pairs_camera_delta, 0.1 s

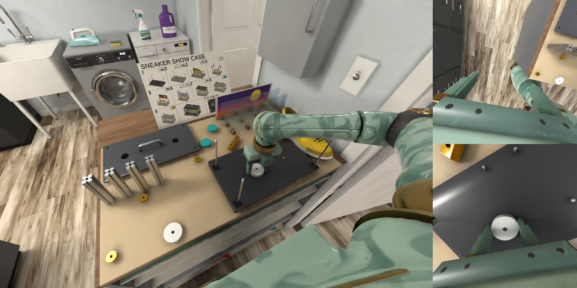R 148 92 610, 0 68 73, 97 -18 17, 53. L -518 130 183, 1 68 74, 90 -32 29, 110. Base. Head -26 47. Camera 1412, 0 -68 -73

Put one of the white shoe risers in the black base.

R: position x=+0 y=+0 z=-1 rotation rx=-0.1 ry=+0.0 rz=+0.0 grip=+13 | L: position x=+0 y=+0 z=+0 | base forward=+0 left=+0 turn_left=+0.0 | head pan=+0.1 tilt=+0.0
